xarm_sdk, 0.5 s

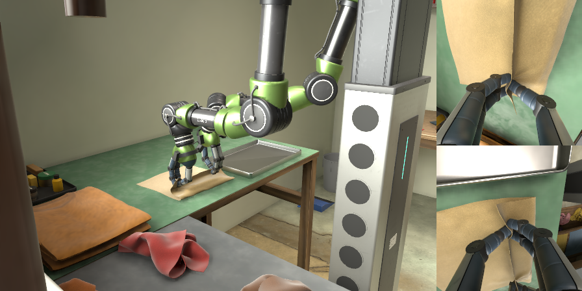R 442 59 38, -21 0 -98, -98 1 21, 0, tips 0 -3 146, 12 5 147, -12 7 147. L 443 226 38, 34 0 -94, -94 1 -34, 0, tips 0 6 145, 12 -4 147, -12 -3 146. Base. Camera -468 974 534, 66 -69 -30, -72 -69 -1
right.set_servo_cartesian([442.3, 59.5, 37.7, 168.0, 0.0, -90.4])
right.set_gripper_position(0)
right.move_thumb(0.0, -3.4, 146.0)
right.move_index(11.5, 4.6, 147.0)
right.move_middle(-11.5, 6.5, 147.5)
left.set_servo_cartesian([442.7, 225.9, 38.3, -160.0, -0.1, -90.4])
left.set_gripper_position(0)
left.move_thumb(0.0, 5.7, 144.7)
left.move_index(11.5, -4.0, 146.7)
left.move_middle(-11.5, -3.0, 145.7)
base.move(0.0, 0.0, 0.0)

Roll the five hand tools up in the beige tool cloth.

right.set_servo_cartesian([442.4, 59.4, 37.7, 168.0, 0.0, -90.4])
right.move_thumb(0.0, 15.2, 136.1)
right.move_index(11.5, -10.4, 140.0)
right.move_middle(-11.5, -8.4, 140.6)
left.set_servo_cartesian([442.8, 226.0, 38.3, -160.0, -0.1, -90.4])
left.move_thumb(0.0, -11.2, 135.8)
left.move_index(11.5, 10.7, 139.3)
left.move_middle(-11.5, 8.4, 139.8)
base.move(0.1, 0.0, 0.0)
